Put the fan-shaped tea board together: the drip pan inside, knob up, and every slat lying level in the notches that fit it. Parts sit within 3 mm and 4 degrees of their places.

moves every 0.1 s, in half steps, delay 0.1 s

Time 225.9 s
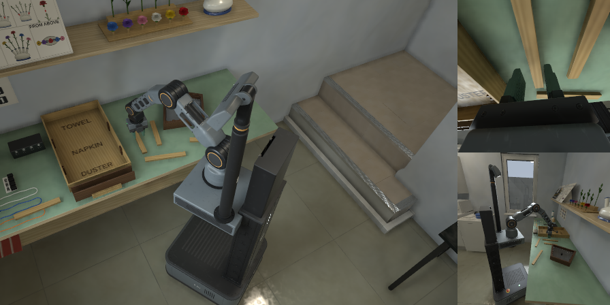C550 R422869579500600500588500547036e471758541

R499550503
R500532500
R500516500
R500506500
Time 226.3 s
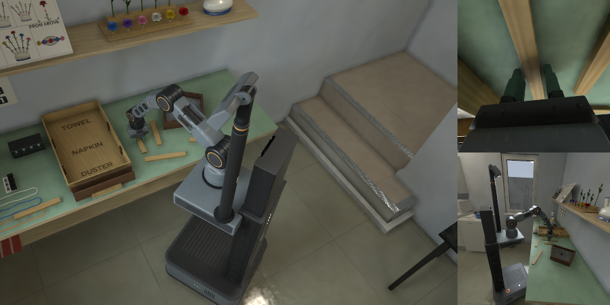C550 R422878579500600500589500547036e468767544

hold
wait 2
R500498500500500500478
hold
R500500500
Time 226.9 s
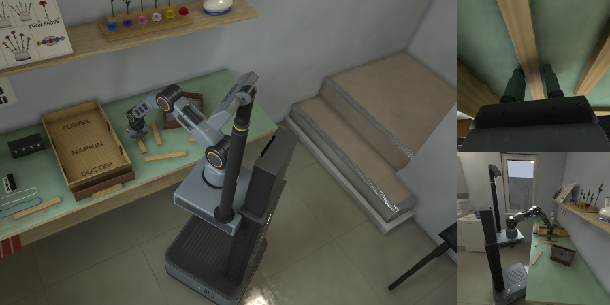C550 R422879579500600500589500547036e468767544

hold
R499500498
R500500500
R500490500
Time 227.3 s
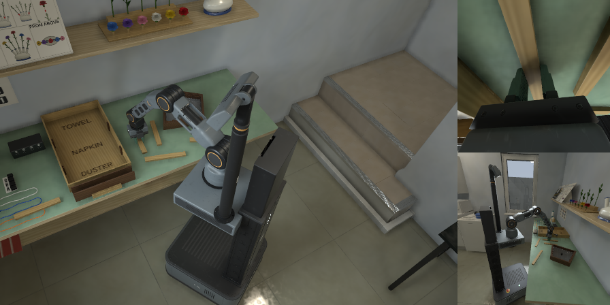C550 R422879579500600500588500547025e467767544

R500474500
R501446502
R502416504
R516408521500504500500
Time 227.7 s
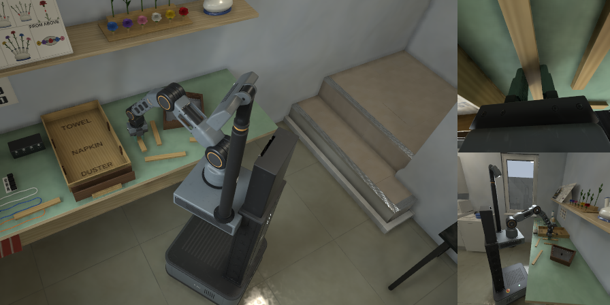C550 R422872579500600500589500547025e469762543

R541422550499510498500
R561448578497514499500
R572478593497518499500
R574496598497520499500
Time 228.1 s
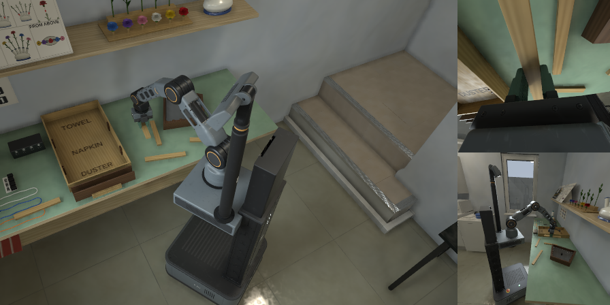C550 R430856589500600499591500541025e478752545

R575500600499518498500
R576500597499518498500
R576500597499520498500
R574500598497518499500
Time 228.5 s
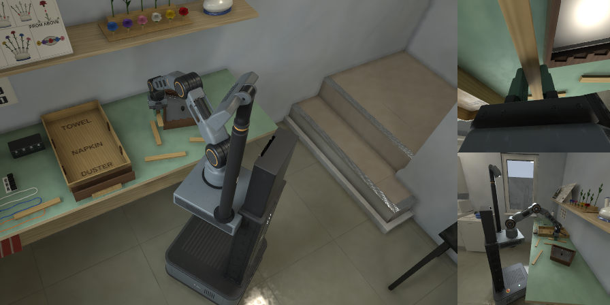C550 R449855614501600497597500525025e488758558

R576500597498518501500
R567512584500516500500
R546532559500512500500
R524538535
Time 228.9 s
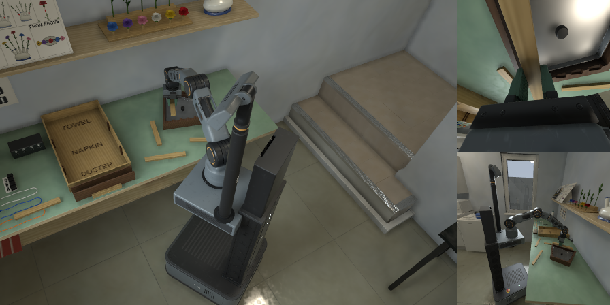C550 R463856632500600495599501513025e494766566

R507528512502502499500
R500514500
hold
R500500500
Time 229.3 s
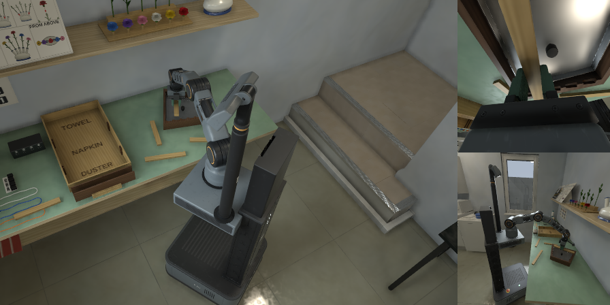C550 R466862636500600496599500510025e495773569

hold
R500500500
hold
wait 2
R503504494
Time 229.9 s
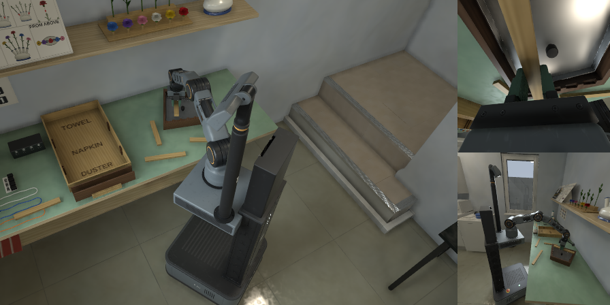C550 R466862636500600496599500510025e495773569

R507510487499500498500
R504514491
R501518497
R499514503
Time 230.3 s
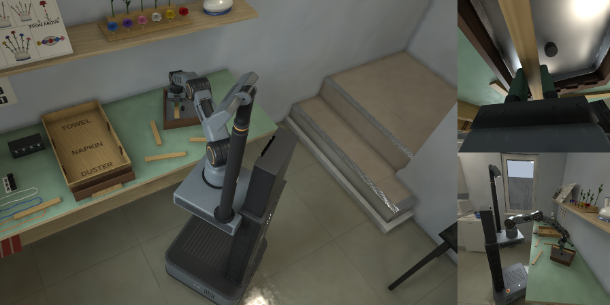C550 R467866635501600495599499510025e495773569

R500508504
R501506502503500501500
R500508500507500501500
R500508500
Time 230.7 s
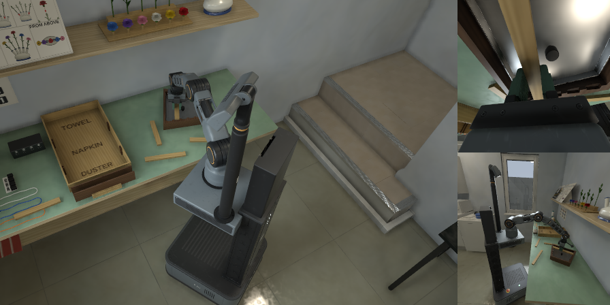C550 R467867635501600497599500510025e495774570

R499506498503500501500
hold
hold
R502502499
hold
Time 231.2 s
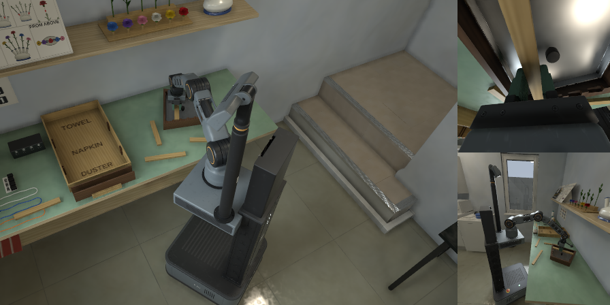C550 R467868635500600500599500510025e495773569

R501502497500500500510
R499502498500500500505
hold
hold
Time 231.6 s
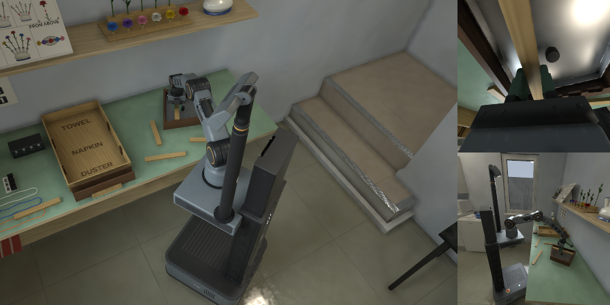C550 R467868635500600500599500511027e495772569

R500498500
R500484500
R500466496500502500500
R496448477500512500500
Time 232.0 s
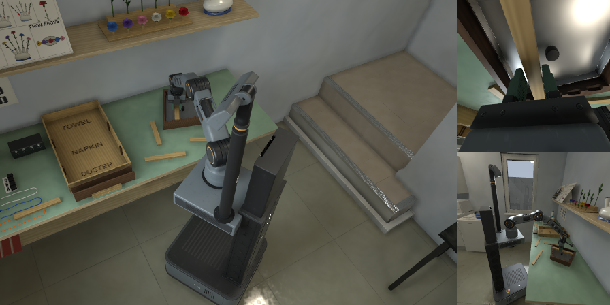C550 R467865634500600500600500510030e495770568

R494442451500524500500
R490460419500540500500
R486484396497552499500
R485496385497558499500
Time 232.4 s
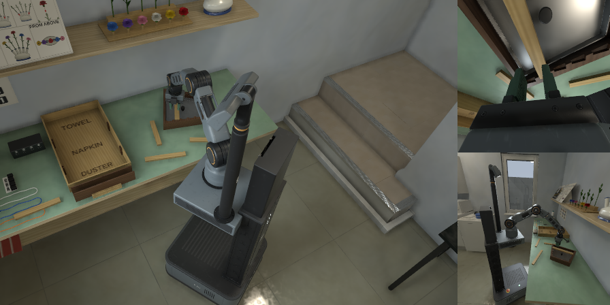C550 R465857621500600500599500487030e495757562

R487500384500558500500
R486500382500558500500
R484500383498558501500
R485502385498558501500
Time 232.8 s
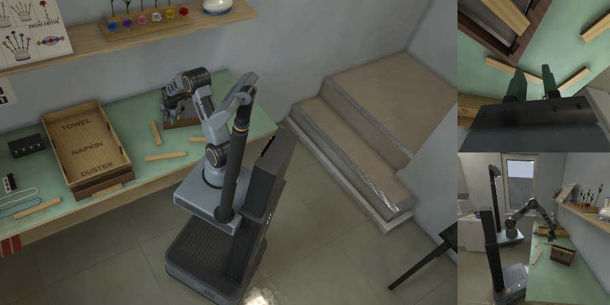C550 R461856592500600500580500440030e493742546

R486500382498558501500
R484500383498556501500
R486502387499556498500
R487506398499552498500
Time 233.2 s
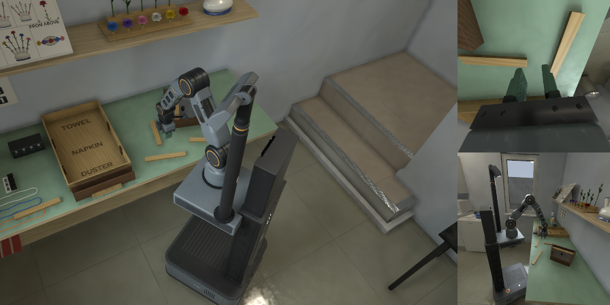C550 R459856569500600500552500414030e492736537

R489512413498542501500
R493518449498526501500
R497518481
R498512496
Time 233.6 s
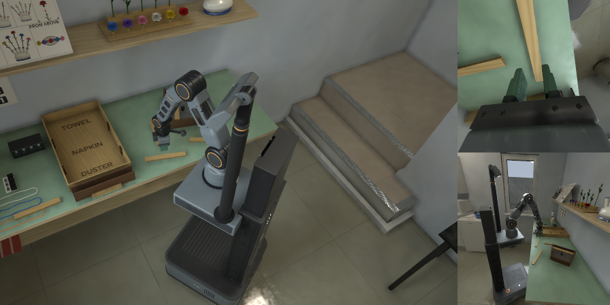C550 R457859554500600500527500404030e488734529

hold
R500500500500500500500
hold
hold
R498514501500500500508
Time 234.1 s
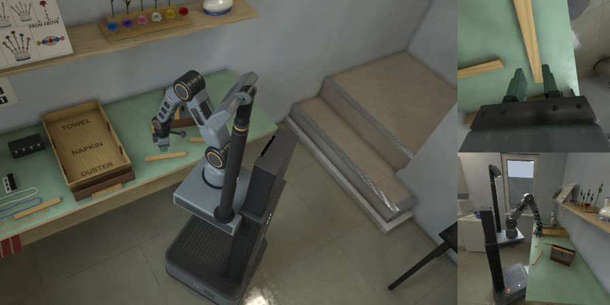C550 R457860553500600500527500404030e487735530

R496530502
R496552502
R498566501
R500562500
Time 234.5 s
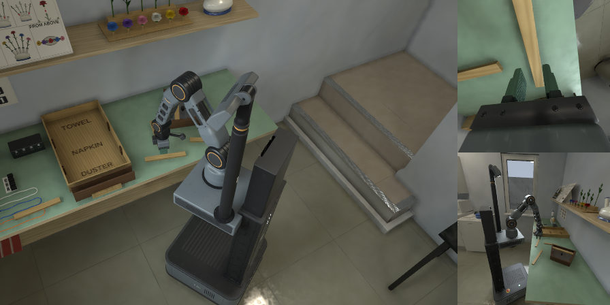C550 R456869554500600500527500404038e481742534

R500550500
R500532500
R500514500
R500504500
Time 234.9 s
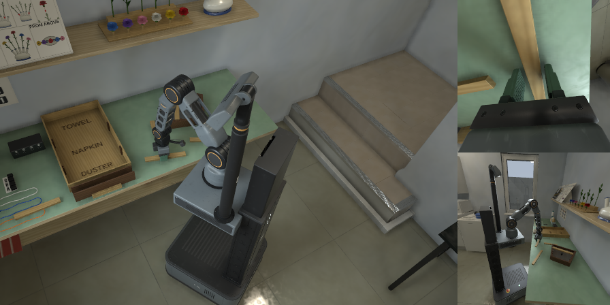C550 R456878554500600500527500404038e477747537

hold
hold
R500500500500500500476
hold
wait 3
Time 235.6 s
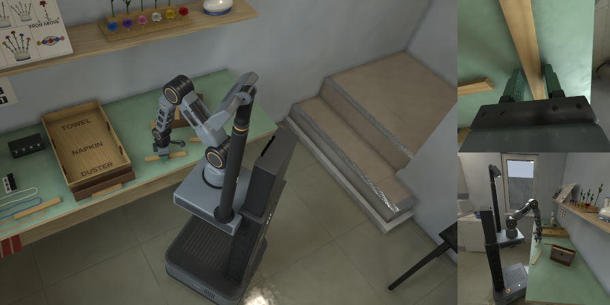C550 R456879554500600500527500404034e476748537

hold
hold
hold
R500496500
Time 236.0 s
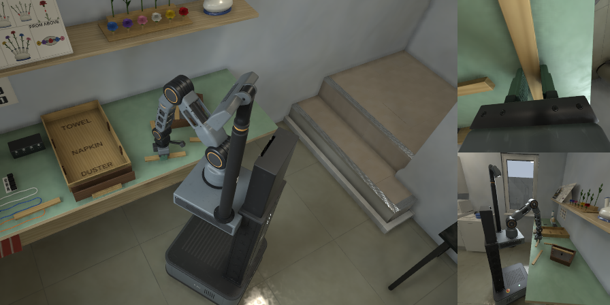C550 R456879554500600500527500404025e476748537

R500482500
R500462500
R501432502500498500500
R503410510500494500500
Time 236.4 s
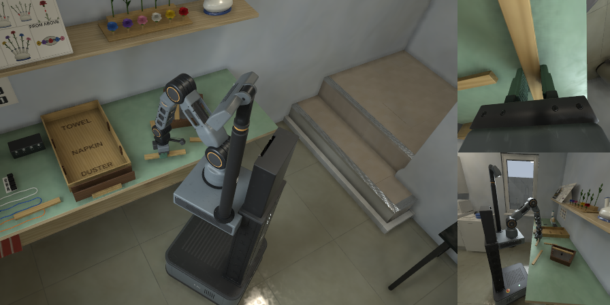C550 R456870554500600500528500404025e481741534

R511412544500480500500
R519432581498464501500
R525464605498452501500
R528488617500444500500
